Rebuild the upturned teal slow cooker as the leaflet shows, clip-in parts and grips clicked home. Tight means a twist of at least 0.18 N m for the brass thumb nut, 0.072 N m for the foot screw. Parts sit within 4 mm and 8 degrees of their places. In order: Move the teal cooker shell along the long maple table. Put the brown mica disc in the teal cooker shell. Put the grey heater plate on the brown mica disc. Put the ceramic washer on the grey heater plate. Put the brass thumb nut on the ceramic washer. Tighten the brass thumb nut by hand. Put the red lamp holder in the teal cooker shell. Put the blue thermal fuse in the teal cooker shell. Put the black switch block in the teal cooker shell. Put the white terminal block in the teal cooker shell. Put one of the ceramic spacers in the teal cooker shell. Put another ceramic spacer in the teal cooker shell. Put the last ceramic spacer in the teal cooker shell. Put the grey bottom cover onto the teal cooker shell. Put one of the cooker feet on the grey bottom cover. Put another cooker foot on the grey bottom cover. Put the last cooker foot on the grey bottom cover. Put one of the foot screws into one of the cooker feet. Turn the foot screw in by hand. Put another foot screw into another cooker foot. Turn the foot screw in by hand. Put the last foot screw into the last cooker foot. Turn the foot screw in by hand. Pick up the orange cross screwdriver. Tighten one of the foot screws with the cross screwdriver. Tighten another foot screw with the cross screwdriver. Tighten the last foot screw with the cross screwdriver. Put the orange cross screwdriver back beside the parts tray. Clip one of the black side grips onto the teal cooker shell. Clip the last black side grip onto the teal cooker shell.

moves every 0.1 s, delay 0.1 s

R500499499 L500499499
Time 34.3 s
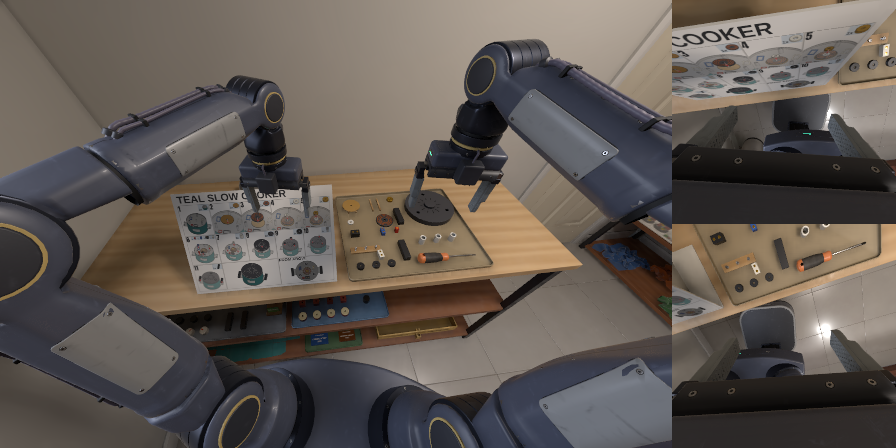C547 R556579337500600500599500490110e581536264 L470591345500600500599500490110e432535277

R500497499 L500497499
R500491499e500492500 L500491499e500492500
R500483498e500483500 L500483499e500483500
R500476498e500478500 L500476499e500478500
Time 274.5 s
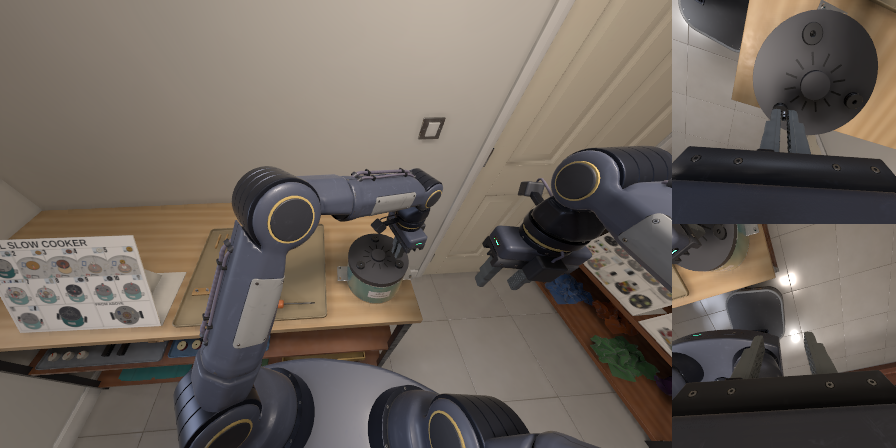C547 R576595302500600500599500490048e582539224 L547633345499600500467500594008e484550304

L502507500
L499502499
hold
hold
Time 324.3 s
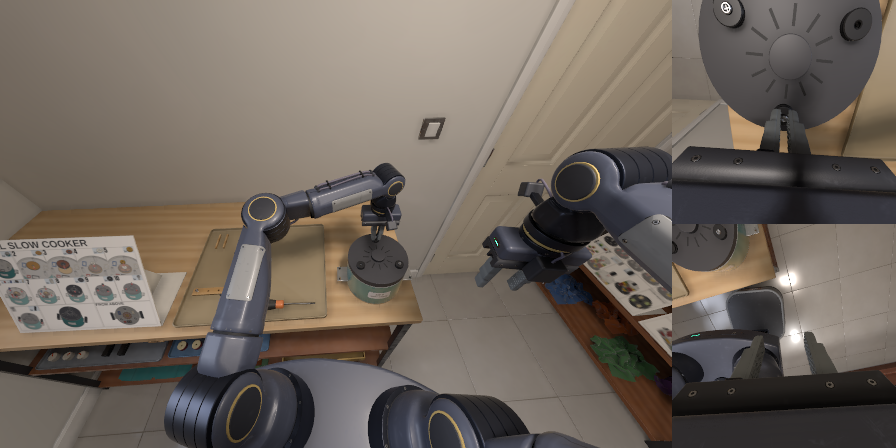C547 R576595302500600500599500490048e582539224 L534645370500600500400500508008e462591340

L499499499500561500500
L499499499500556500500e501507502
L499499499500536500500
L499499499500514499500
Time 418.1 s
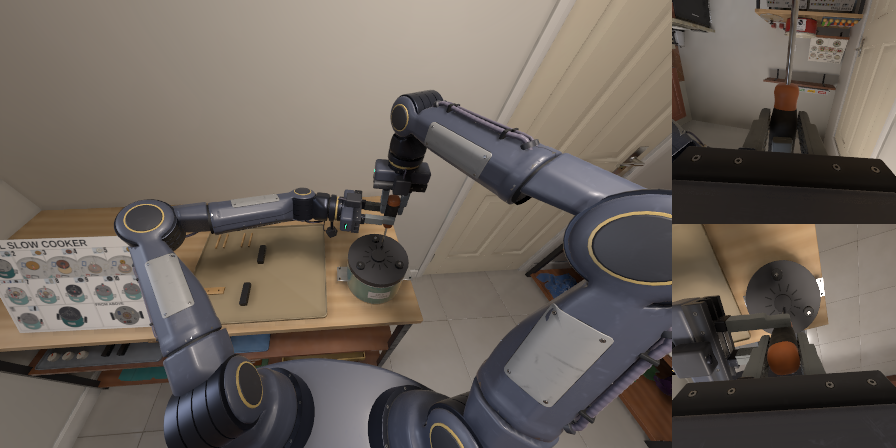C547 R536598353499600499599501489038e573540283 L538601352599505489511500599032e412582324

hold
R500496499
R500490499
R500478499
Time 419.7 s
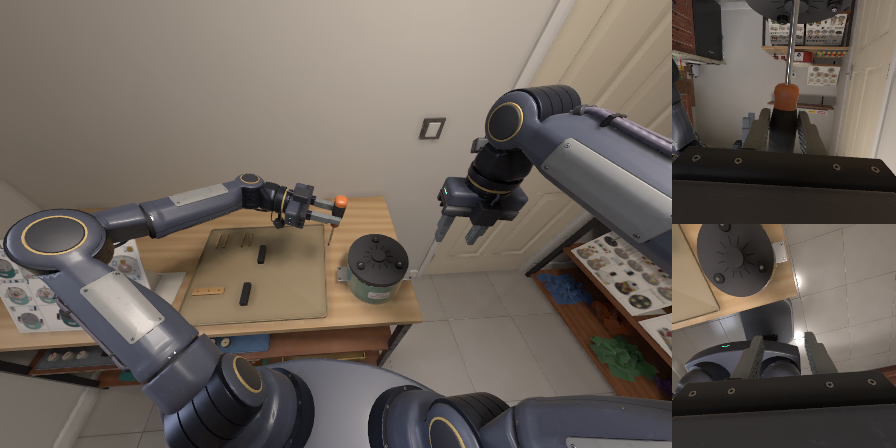C547 R562588320500600500599500489048e584536244 L502603353595528488514496599032e400566300

R529514463 L471517489507505527500
R523512469 L473517489507504527500
R515508479 L476517488507504527500e517479483
R509504488 L476517488507504527500
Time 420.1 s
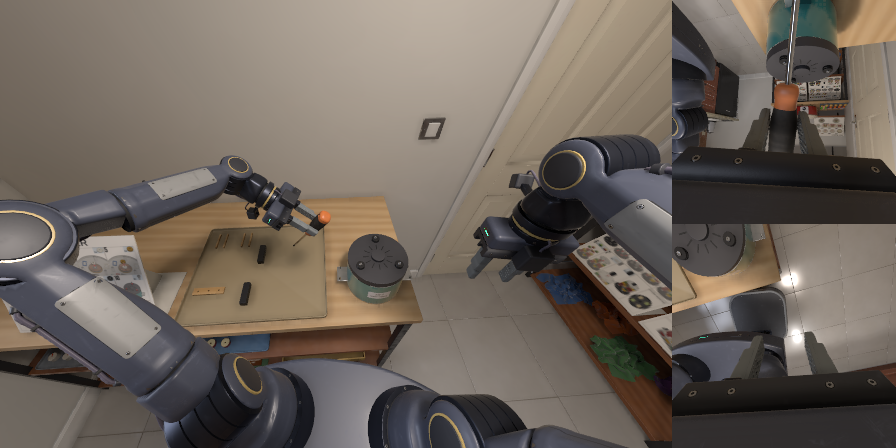C547 R573594305499600500599501489048e583539227 L489610349577563486522494597032e407553291

L477516488507505527500
L477515489508506527500
R500500499 L477515489508508526500
L477514489507510524500
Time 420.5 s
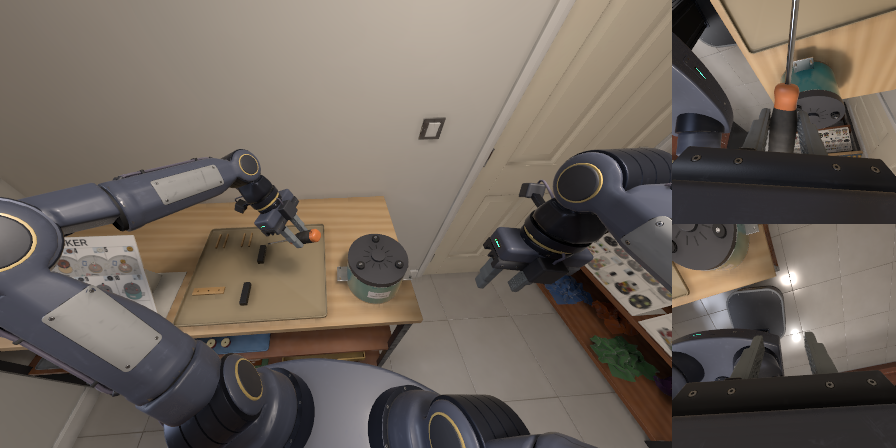C547 R576595302500600500599500489048e583539224 L479617344545589490532495595032e414545284

R500500499501500500500 L477515489507514522500
L479515489507519518500
L481514490507522514500
L484513491506525511500
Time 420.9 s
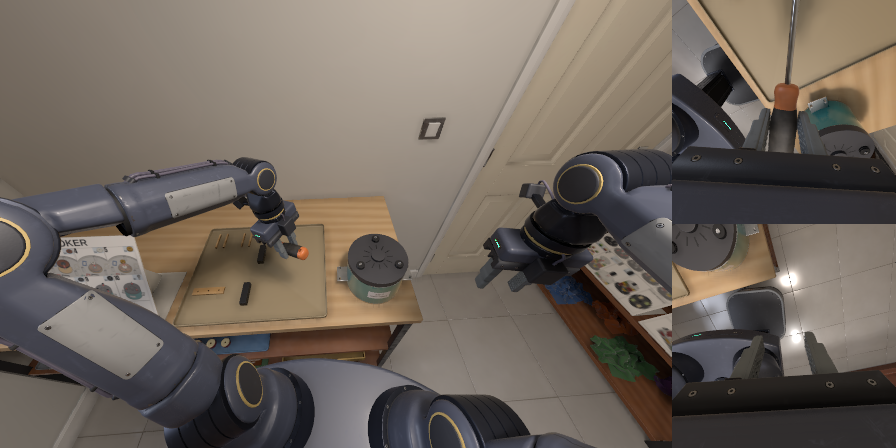C547 R576595302500600500599500489048e583540223 L470624340514599494551498586032e418542282

L487512492505526507500
R499499499 L489512493503527504500e496501497
L491511494502527502500e495502498
L492510495501527501500e495502498
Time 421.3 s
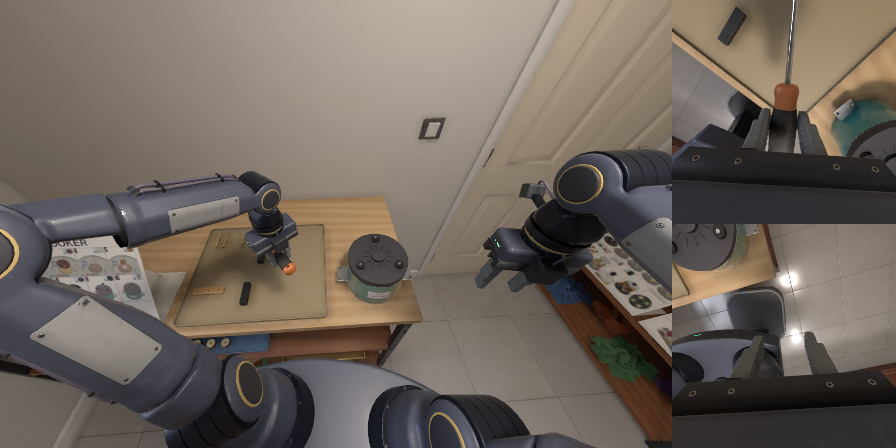C547 R576595302500600500599500489048e583540224 L463630336501600499582500557032e417542280

L493510495501527501500
L494510494500527500500
L494510494500528500500
L493509495500527500500
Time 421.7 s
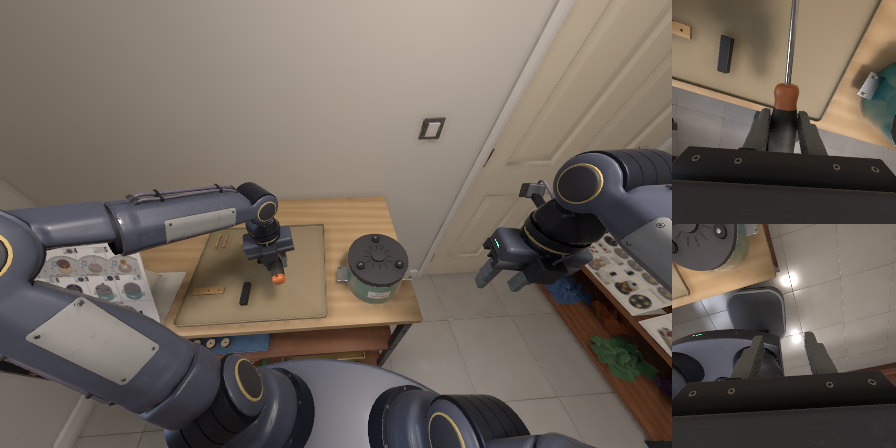C547 R576595302500600500599500489048e583540224 L461634335500600500597500524032e416543280

L493509495500527500500
L494509495500527500500
L494510494500528500500e492504501
L493510495500527500500e491505501
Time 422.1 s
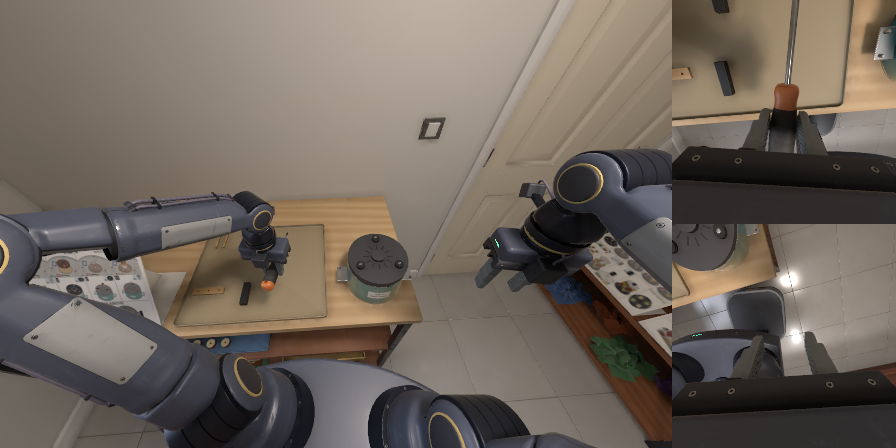C547 R576595302500600500599500489048e583539224 L458639333500600500599500484032e415543279

L493510495500528500500e492505500
L494510495501527500500e494504500
L494510494501528500500
L493510494500528500500
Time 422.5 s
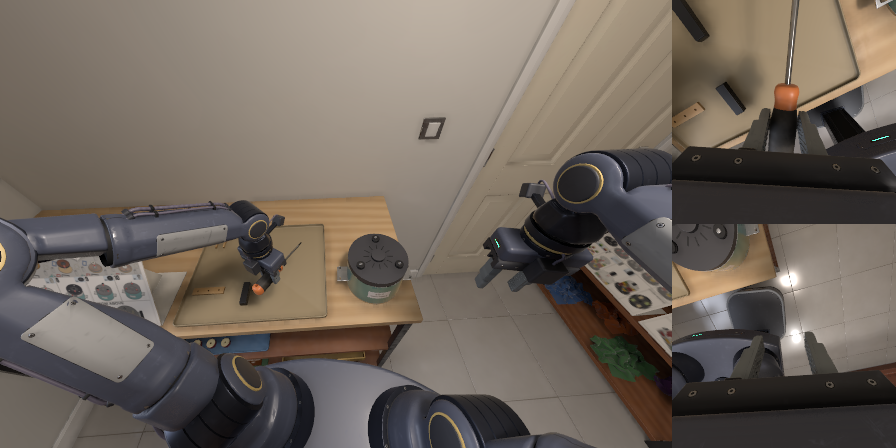C547 R576595302500600500599500489048e583539224 L455643331500600500584500446032e411545280

L493509495500527500500
L494510495500527500500
L494511495500527500500
L494513495500527500500e487511505
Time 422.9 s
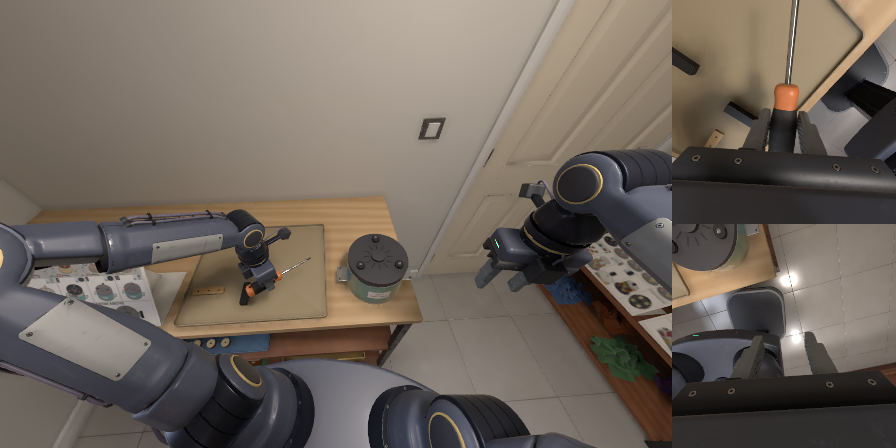C547 R576595302500600500599500489048e583539224 L453648329500600500556500417032e408547280

L493517495500527500500e485514507
L494522495501525500500e485517511
L496527496501519500500
L497532497500514500500
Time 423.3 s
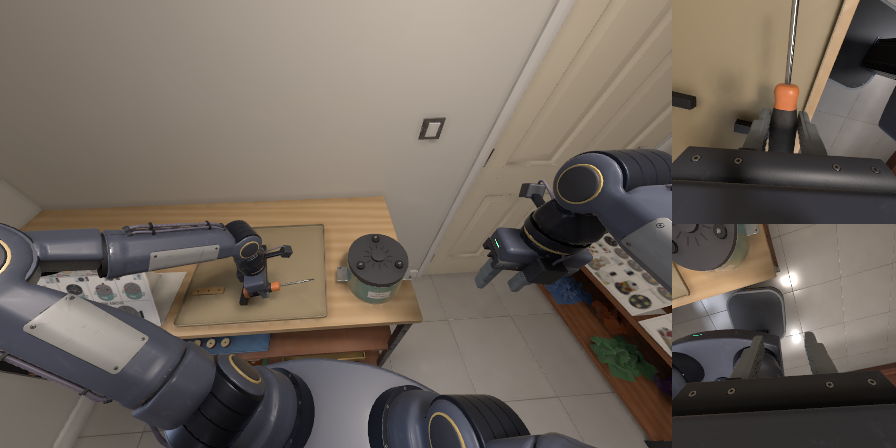C547 R576595302500600500599500489048e583539224 L450655327500600500520500402032e402553283

L499534499500507500500
L500534499
L500532499
L500527499e494522519
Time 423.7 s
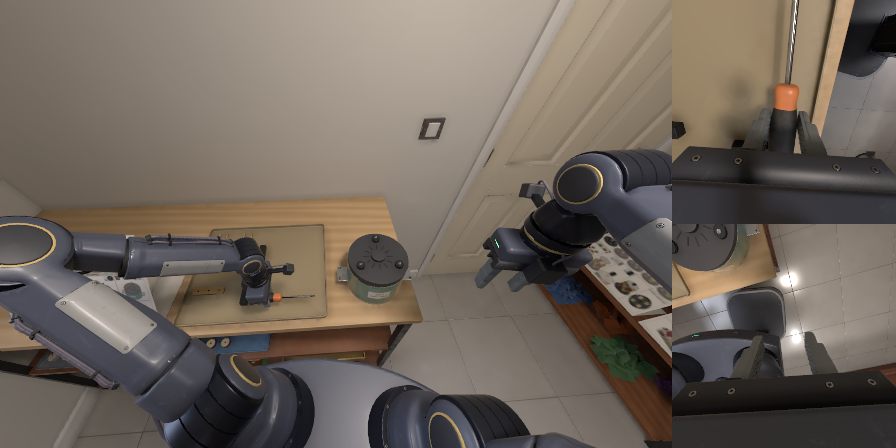C547 R576595302500600500599500489048e583540223 L449670327500600500507500400032e398563293

L500518499
L499512499
L499510499
L500507499
